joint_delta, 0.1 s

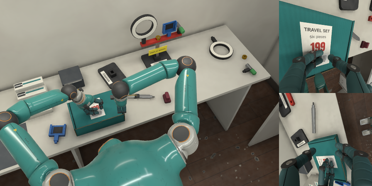R joints 100 56 -70 131 78 -97 -67, 407 -115 179, 36 -10 -93, -89 27 -38, 49, tips 0 -34 145, 12 33 147, -12 33 147. L joints 103 49 -93 100 -72 45 -29, 468 -8 95, 1 -47 -88, -5 -88 47, 12, tips 0 15 146, 12 -14 147, -12 -14 147. Torso joints 464. Base. Camera -327 101 1307, 54 -23 -81, -39 -92 0

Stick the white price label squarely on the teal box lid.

R501500501500501499500501t500500500i500500500m500500500 L501507491531485490526509t500500500i500490502m500494502 B500500500
